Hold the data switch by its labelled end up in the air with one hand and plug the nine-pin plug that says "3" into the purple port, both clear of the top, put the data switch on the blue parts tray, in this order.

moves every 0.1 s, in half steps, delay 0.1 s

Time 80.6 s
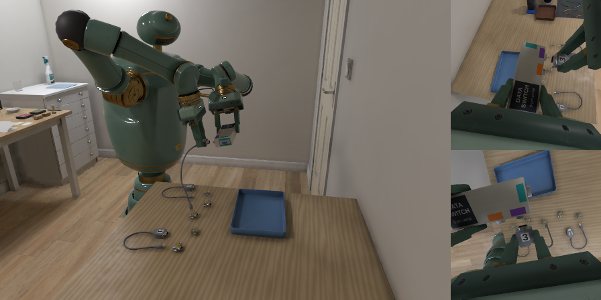C521 R479584482521598500483504402030e405499461 L498579497506579439404520517052e514557597

R510496500501502498500
R503496500
hold
hold
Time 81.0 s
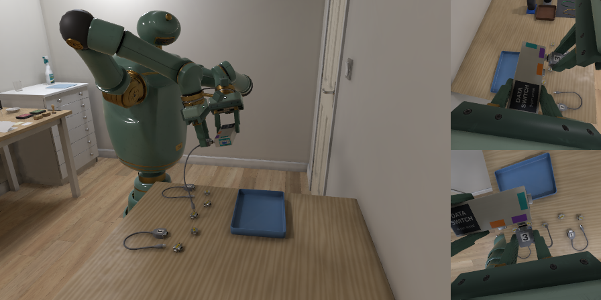C521 R480583481521598501482505402030e406499461 L498579497506579439404520517052e514557597

hold
R499500502
hold
hold
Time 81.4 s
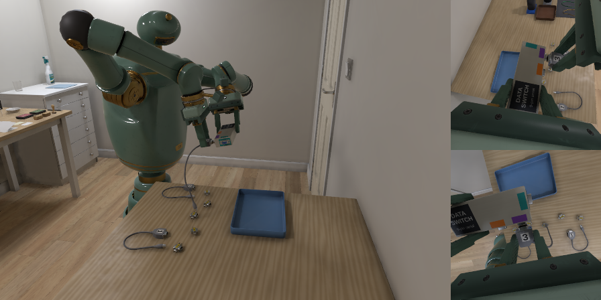C521 R480583481521598501482505402030e406499461 L498579497506579439404520517052e514557597

hold
R499498502
hold
hold
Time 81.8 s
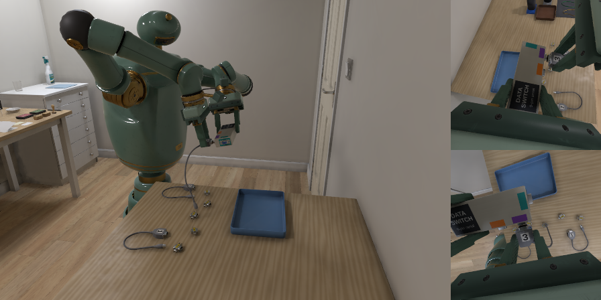C521 R480583481521598501482505402030e406499461 L498579497506579439404520517052e514557597

hold
hold
hold
hold
R502498501497498500500
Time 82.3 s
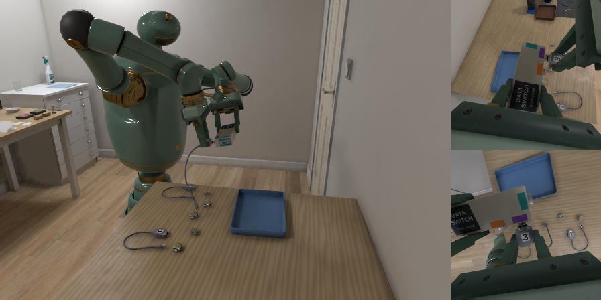C521 R480583481521598501482505402030e406499461 L498579497506579439404520517052e514557597

R504498501
R506496499
R508496496500496497500
R511496495500492497500
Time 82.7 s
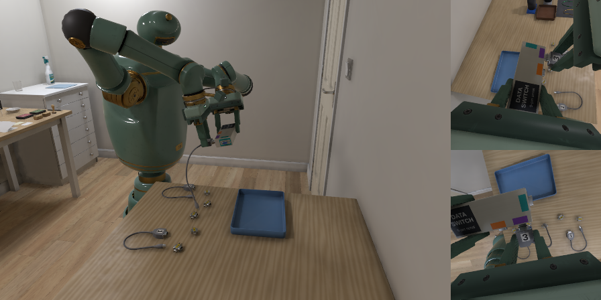C521 R481583481521598500484504401030e407498461 L498579497507579439403521516052e514557597

R515496493498492496500
R519496494496492495500
R520494492496490495500
R520492492496490495500
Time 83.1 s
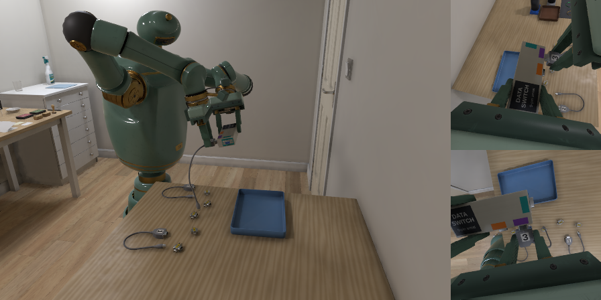C521 R484583480522597500491502400030e408500460 L500579497509578439403521513052e514557597

R516494495498492496500
R512496497498494496500
L483500503502512501500
R508494499
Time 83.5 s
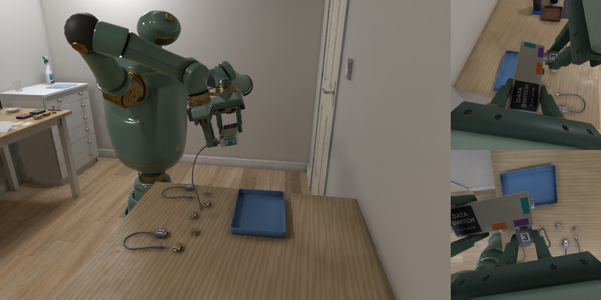C521 R485583479523597500495501400030e409501460 L500579497510578439403522511052e514557597

R510494500501508496500
R509494501502514497500
R509494501
hold
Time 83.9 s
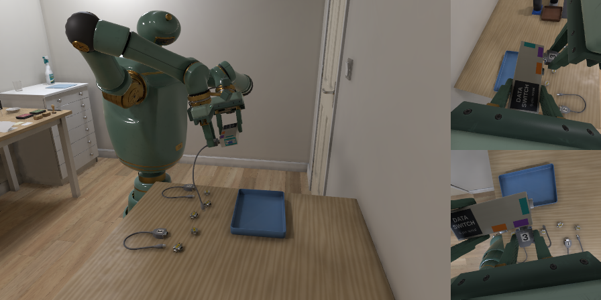C521 R486583479522597500489503401030e410500461 L500579497510578439403522512052e514557597

R507494497498498496500
R507494497498496496500
R507494497498496496500 L484500501
hold
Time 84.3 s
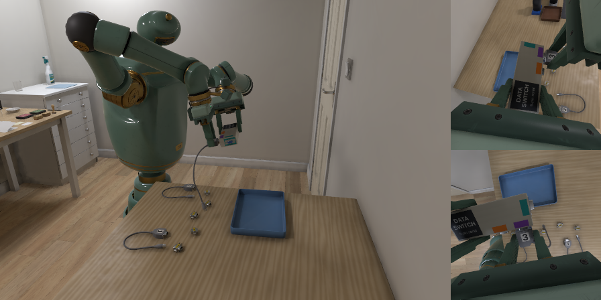C521 R486583479523597500491502400030e410500460 L500579497510578439403522512052e514557597

hold
R498496503501504498500
R488498506503510500500
R483500510503514502500
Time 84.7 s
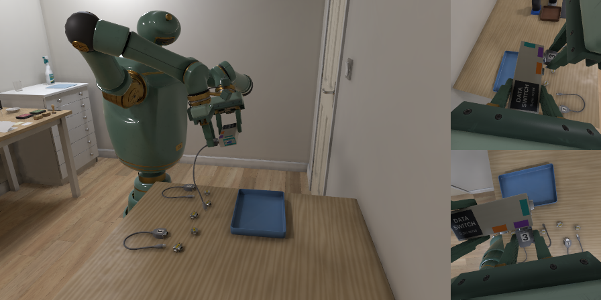C521 R485583480522597500488503401030e409499461 L499579497509579439403522514052e514557597

R483500510503512502500
R487500508503510502500
R491500506
R492500504
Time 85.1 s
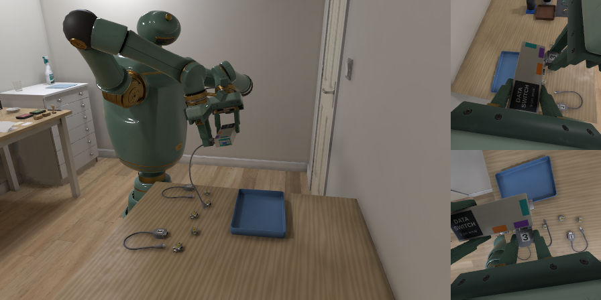C521 R482583481521598500481504402030e408498462 L498579497506579439404521518052e514557597

hold
hold
R498498503500500503500
hold
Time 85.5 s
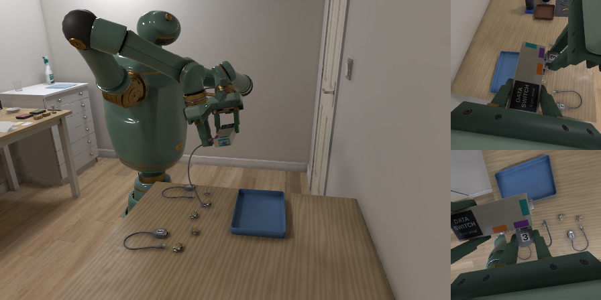C521 R482583481521598500481504402030e408498462 L498579497505579439404520518052e514557597

hold
R496500502500500500500
hold
hold
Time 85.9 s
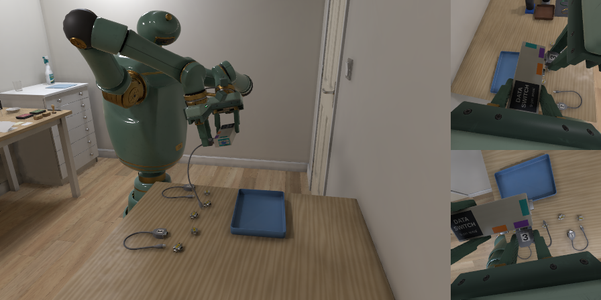C521 R482583481521598500480504402030e408498462 L498579497505579439404521518052e514557597

hold
hold
hold
hold
